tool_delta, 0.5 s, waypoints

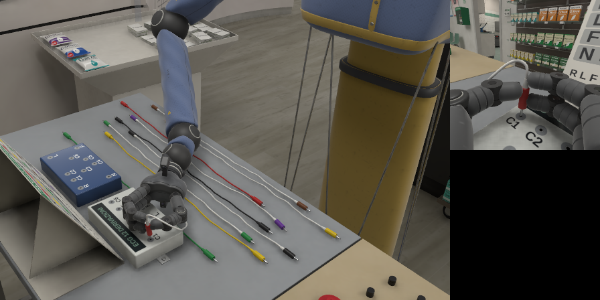R -142 750 855, -16 3 -99, -99 0 16, 5, tips 0 -15 158, 15 12 160, -15 13 160. Base. Camera 836, 2 54 84, 100 -3 0

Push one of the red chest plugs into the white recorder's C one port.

R490497497500500496495t500503499i500499499m500497499 B500500500
